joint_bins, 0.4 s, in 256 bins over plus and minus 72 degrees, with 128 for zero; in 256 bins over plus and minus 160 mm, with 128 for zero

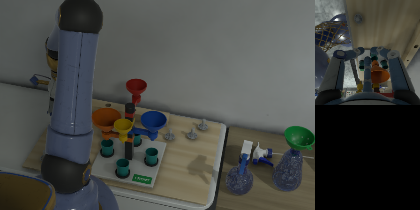R joints 6 20 34 121 -17 44 69, 407 151 183, 0 -1 -100, 87 -50 1, 19, tips 0 -17 146, 15 8 146, -16 9 145. Torso joints 588. Base. Camera -650 -339 1140, 77 15 -62, 23 -97 5

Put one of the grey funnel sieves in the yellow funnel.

100 146 115 132 110 108 161 41 128 124 129 133 131 130 125 130 130 128 128 128 128
